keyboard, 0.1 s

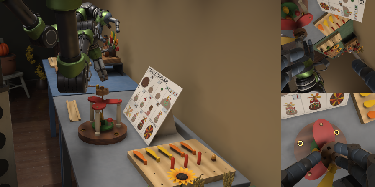R -157 407 1432, 36 92 -18, 12 -24 -96, 19, tips 0 -19 145, 12 17 146, -12 18 147. L -146 235 1617, 35 62 -71, 83 -55 -6, 70, tips 0 44 145, 12 -43 146, -12 -43 146. Base. Camera 685, 1 32 95, 100 -3 0

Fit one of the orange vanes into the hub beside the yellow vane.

R> d21 r1 w4 e2 l1
